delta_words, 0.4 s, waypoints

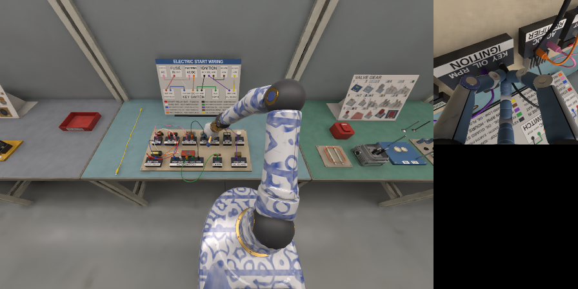R -68 694 556, -40 85 34, -65 -52 55, 1, tips 0 -9 147, 8 5 144, -7 4 144. Base. Head 0 55. Camera 770, 0 82 57, 100 0 0

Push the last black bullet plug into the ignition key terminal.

R right 2 down 14 near 2 tipaway 0 close 1t500500500i487495492m513495492 B500500500
